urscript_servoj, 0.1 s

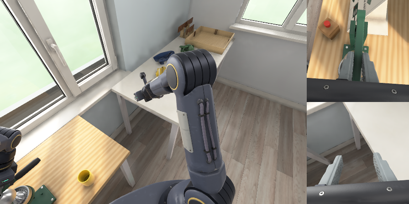R joints -24 42 -30 100 72 7 99, 624 -169 212, 65 13 -75, 21 -98 0, 53. L joints 5 21 -12 111 -55 73 -37, 319 441 238, -38 51 -77, 81 59 0, 14. Torso joints 529. Base. Camera 47 -27 801, 63 -24 -74, -36 -93 0
servoj([-0.4171, 0.7255, -0.5285, 1.7387, 1.2600, 0.1304, 1.7223]) # right
rq_move(131) # right
servoj([0.0928, 0.3663, -0.2088, 1.9340, -0.9553, 1.2754, -0.6534]) # left
rq_move(223) # left
set_torso([0.529])
set_base([0.000, 0.000, 0.0000])

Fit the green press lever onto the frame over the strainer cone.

servoj([-0.4161, 0.7254, -0.5274, 1.7387, 1.2605, 0.1300, 1.7213]) # right
servoj([0.0900, 0.3747, -0.2067, 1.9326, -0.9529, 1.2741, -0.6451]) # left
rq_move(255) # left
set_base([0.000, 0.000, -0.0006])
